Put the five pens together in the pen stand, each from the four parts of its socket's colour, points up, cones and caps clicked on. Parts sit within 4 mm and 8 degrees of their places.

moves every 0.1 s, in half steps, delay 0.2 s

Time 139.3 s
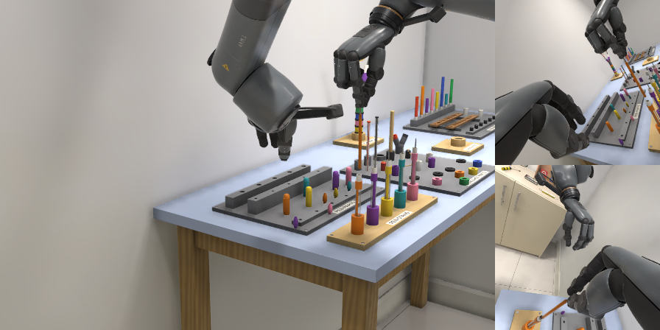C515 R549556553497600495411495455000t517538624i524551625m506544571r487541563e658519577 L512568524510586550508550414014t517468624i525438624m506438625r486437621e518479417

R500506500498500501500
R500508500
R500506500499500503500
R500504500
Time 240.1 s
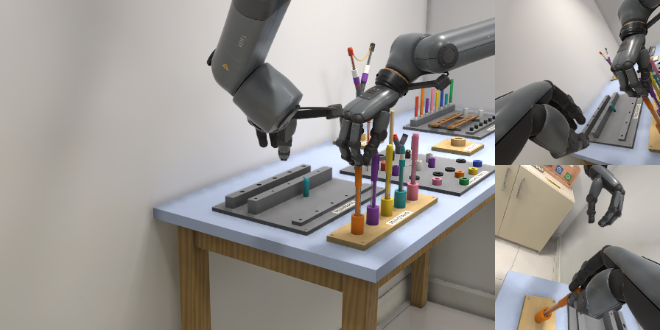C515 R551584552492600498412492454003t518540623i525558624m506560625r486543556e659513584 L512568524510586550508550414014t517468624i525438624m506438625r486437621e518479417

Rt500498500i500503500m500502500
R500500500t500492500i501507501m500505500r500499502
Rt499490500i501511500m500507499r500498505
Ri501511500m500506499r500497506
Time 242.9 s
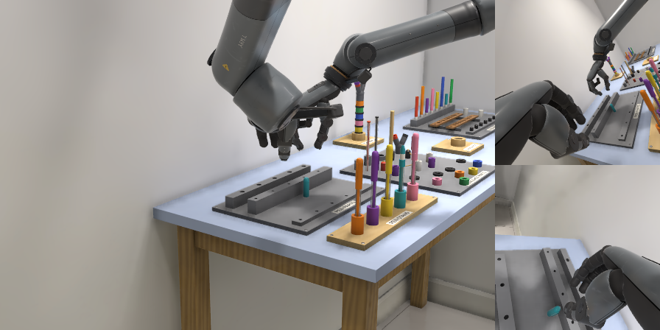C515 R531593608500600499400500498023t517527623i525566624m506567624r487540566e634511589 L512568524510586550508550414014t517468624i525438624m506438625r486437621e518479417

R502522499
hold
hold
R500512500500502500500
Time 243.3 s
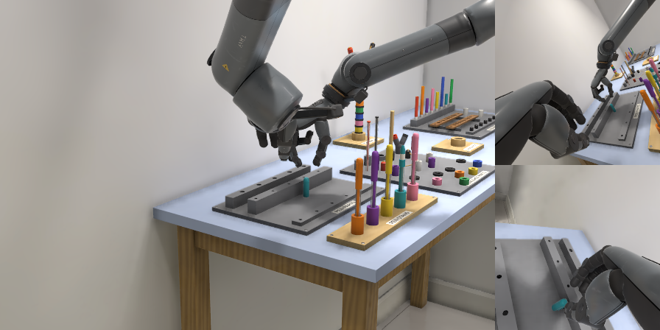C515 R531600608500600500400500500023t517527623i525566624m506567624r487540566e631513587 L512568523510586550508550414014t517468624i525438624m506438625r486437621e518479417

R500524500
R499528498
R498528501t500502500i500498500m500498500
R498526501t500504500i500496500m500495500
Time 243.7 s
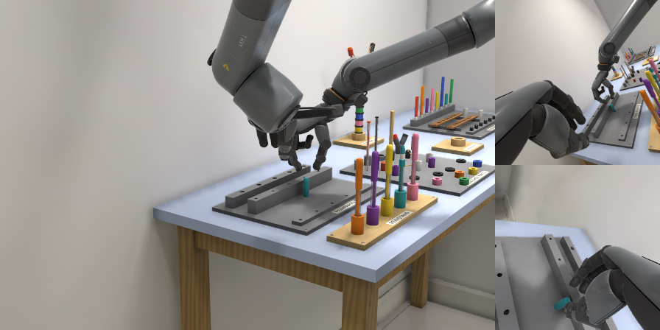C515 R531603608500600500400500501023t517527623i525566624m506567624r487540566e629514585 L512568523510586550508550414014t517468624i525438624m506438625r486437621e518479417

R500524500
R502516499t500504500i500496500m500495500
Rt500503500i500496500m500495500
Rt500503500i500496500m500495500
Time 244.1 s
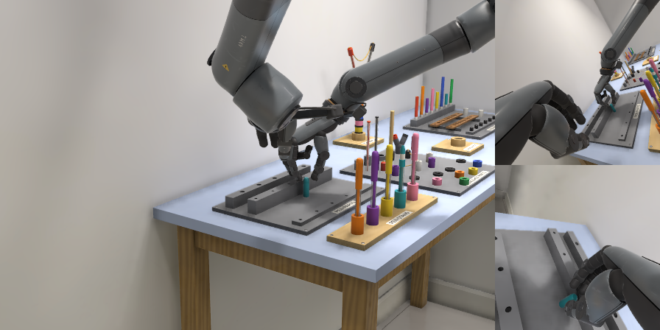C515 R531609608500600500400500501015t517531623i525562624m506562624r487540566e626515584 L512568524510586550508550414014t517468624i525438624m506438625r486437621e518479417

Rt500503500i500496500m500495500
Rt500504500i500496500m500495500
Rt500504500i500496500m500495500
Rt500499500i500496500m500500499
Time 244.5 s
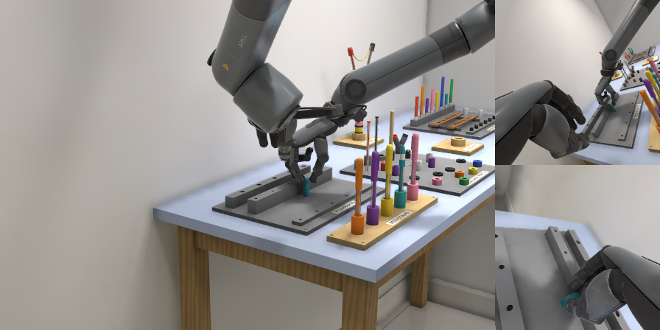C515 R531609608500600500400500501007t517534623i524558624m506557625r487540566e626515584 L512568523510586550508550414014t517468624i525438624m506438625r486437621e518479417

Ri500495500m500501499
Rt500504499i500499500m500497499
R500500500t500506499r500500498
R500498500i500501499
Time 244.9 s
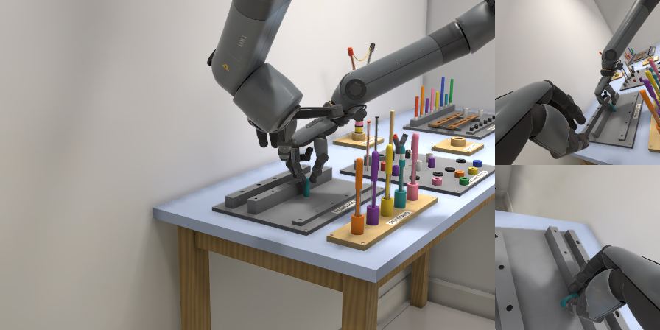C515 R531609608500600500400500501006t517533624i524554625m506556624r487540566e626515584 L512568523510586550508550414014t517468624i525438624m506438625r486437621e518479417

R505484496500498500500t500504499r500500497
R513466494500496500500
R534454487500492500500
R552448477500488500500
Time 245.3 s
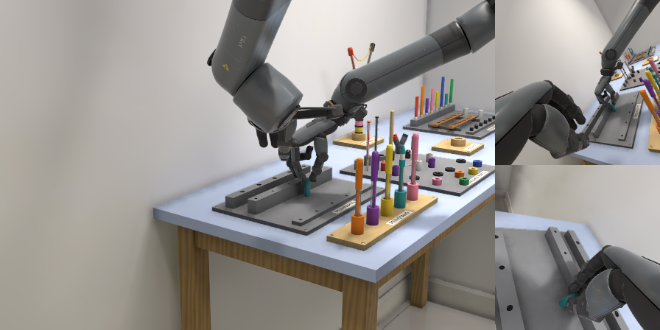C515 R531607608500600500400500500005t517535624i524556624m506556625r487540564e630514585 L512568524510586550508550414014t517468624i525438624m506438625r486437621e518479417

R564446471500484500500
R569444467498484501500
R573444466498482501500
R575446466498482501500
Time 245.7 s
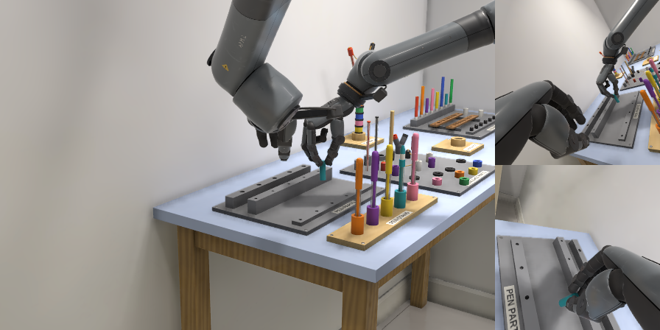C515 R543595603500600501400500491005t517535624i524556624m506556625r487540563e648509591 L512568524510586550508550414014t517468624i525438624m506438625r486437621e518479417

R575448466498482501500
R575446466498482501500
R573448466499482498500
R569452467499482498500
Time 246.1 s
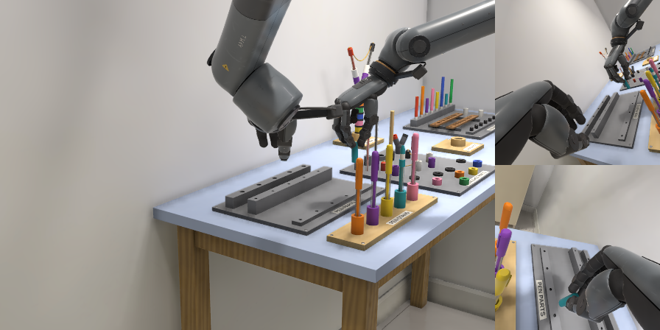C515 R559583596499600500403499478005t517535624i524556624m506556625r487540563e665497595 L512568524510586550508550414014t517468624i525438624m506438625r486437621e518479417

R562462472498484501500
R552472477498488501500
R536484482497492499500
R525494488499494498500
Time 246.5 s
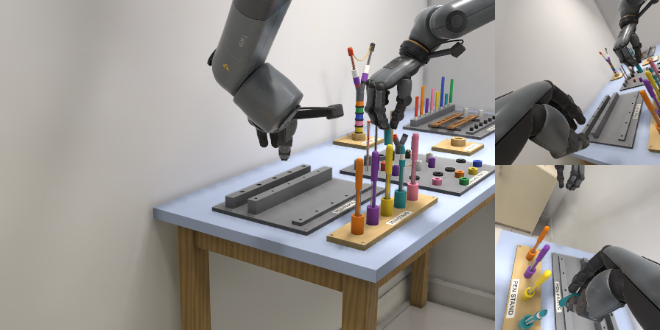C515 R573573589498600500406499466005t517535624i524556624m506556625r487540563e675483598 L512568523510586550508550414014t517468624i525438624m506438625r486437621e518479417

R513498496
hold
hold
hold
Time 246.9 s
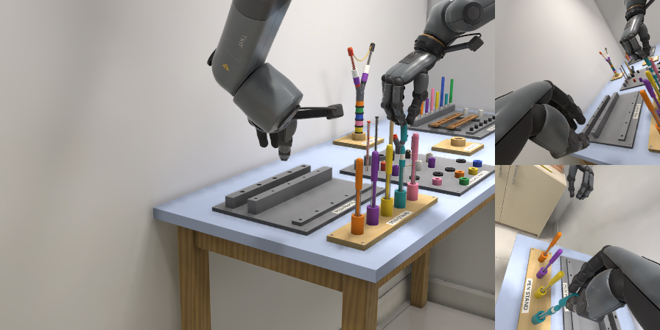C515 R578572587499600500407499463005t517535624i524556624m506556625r487540563e677479598 L512568524510586550508550414014t517468624i525438624m506438625r486437621e518479417

R502504499506500506500
R504506499512500511500
R505506496509500508500
R503508497
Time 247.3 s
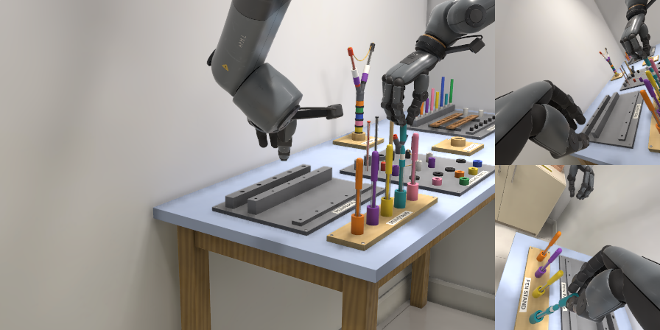C515 R578573587495600504407497463005t517535624i524556624m506556625r487540563e679481596 L512568524510586550508550414014t517468624i525438624m506438625r486437621e518479417

R500516500
R498522501
R498524501
R500524500
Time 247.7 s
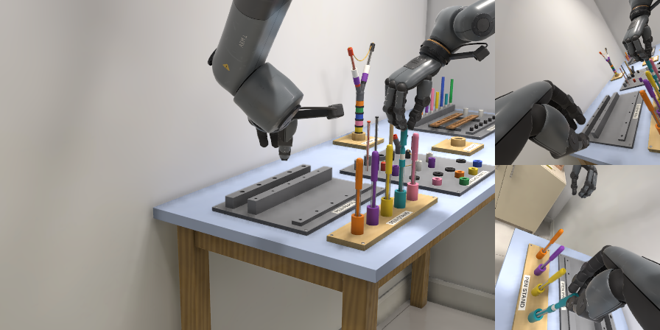C515 R578576587494600506407497463005t517535624i524556624m506556625r487540563e679484595 L512568523510586550508550414014t517468624i525438624m506438625r486437621e518479417

R500520500
R502516499
R500514500
R500514500
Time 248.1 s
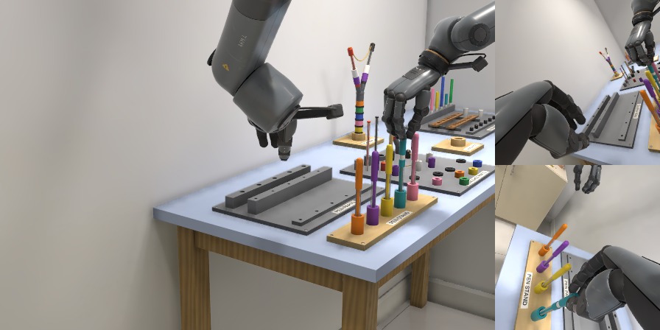C515 R578580587494600506407497462005t517535624i524556624m506556625r487540563e678487594 L512568523510586550508550414014t517468624i525438624m506438625r486437621e518479417

R500508500
hold
hold
R503502501t500506499i500498500m500495498
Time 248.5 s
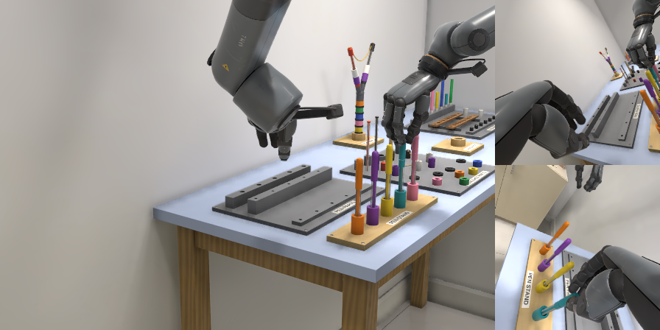C515 R578582587494600506407497463004t517535624i524556624m506555625r487540563e678488594 L512568523510586550508550414014t517468624i525438624m506438625r486437621e518479417

R503504501t502517494i499493497m500490494r500501499
R503508501t503529488i499487495m500484491r500501498
R503512501t505535482i499484492m500481488r500500497
R504518501500500500500t504534483m500481489r500500497
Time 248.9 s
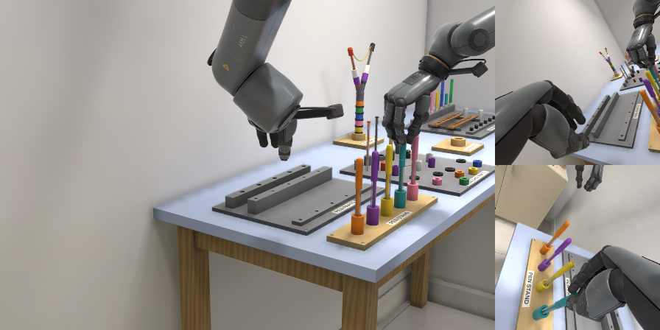C515 R578582587494600506407496462001t517537623i524554624m506554624r487541562e678488594 L512568523510586550508550414014t517468624i525438624m506438625r486437621e518479417

R506524500i499485493
R509528501r500501497
R509530503t504533483i499485493m500482490
R511530503
